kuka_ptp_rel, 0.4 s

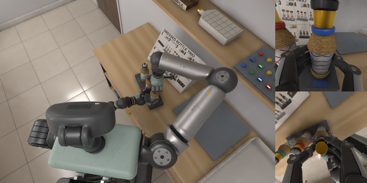R joints 121 38 -119 116 -72 17 -26, 478 -198 235, -1 -2 -100, -98 -19 1, 27, tips 0 -22 145, 23 16 146, 0 23 148, -23 16 146. L joints 4 8 -41 101 -24 -21 102, 472 -194 105, 46 -85 -26, -88 -47 -1, 52, tips 0 35 144, 23 -33 146, 0 -34 147, -23 -33 146. Torso joints 751. Base. Camera -3 -172 1155, 42 8 -90, 14 -99 -3

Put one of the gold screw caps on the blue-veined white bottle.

R: PTP_REL {A1 -1.17, A2 0.69, A3 1.32, A4 -0.66, A5 -0.95, A6 0.32, A7 43.79}
R: GRIP(11.8)
L: PTP_REL {A1 0.01, A2 -0.02, A3 0.02, A4 0.05, A5 -0.03, A6 -0.07, A7 0.03}
L: GRIP(36.7)
